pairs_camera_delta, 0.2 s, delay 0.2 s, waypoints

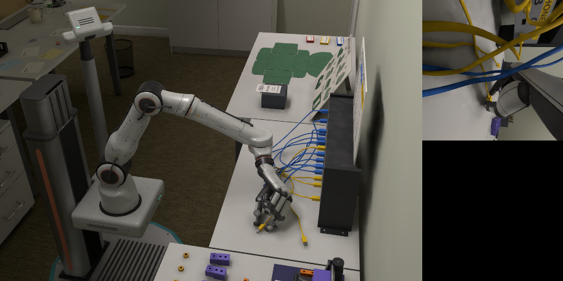R 175 278 1616, -44 88 -15, 80 31 -52, 7, tips 21 45 177, 22 86 177, 8 62 105, -14 57 94, -30 55 84. Base. Camera 1144, -3 -83 -55

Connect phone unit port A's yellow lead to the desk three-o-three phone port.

position x=-1 y=+2 z=+1 rotation rx=+0.3 ry=-0.1 rz=+0.1 grip=-6 thumb thumb_x=+1 thumb_y=+4 thumb_z=-1 index index_x=+0 index_y=-1 index_z=-1 middle middle_x=+1 middle_y=+0 middle_z=-8 ring ring_x=+0 ring_y=+0 ring_z=-7 little little_x=+0 little_y=+2 little_z=-6 | base forward=+0 left=+0 turn_left=+0.0
